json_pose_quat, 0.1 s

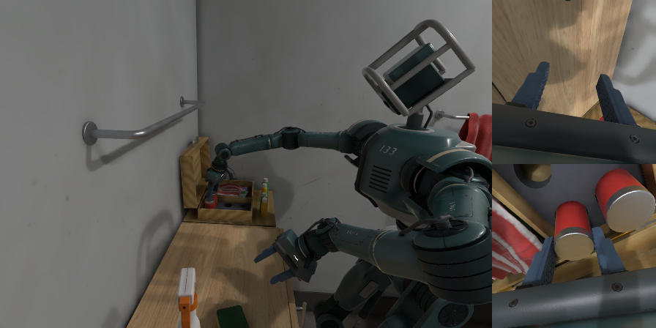R 630 -390 74, 23 -11 -97, 42 91 0, 43. L 432 152 101, 66 -30 -69, 63 -29 72, 58. Base. Camera 513 781 585, -2 -95 -30, -100 1 3
{"right": {"position": [0.630, -0.390, 0.074], "rotation": [0.125, 0.214, 0.968, -0.027], "gripper": 0.043}, "left": {"position": [0.432, 0.152, 0.101], "rotation": [0.330, 0.774, 0.497, 0.215], "gripper": 0.058}, "base": [0.000, 0.000, 0.000]}

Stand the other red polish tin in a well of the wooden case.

{"right": {"position": [0.630, -0.390, 0.071], "gripper": 0.040}}
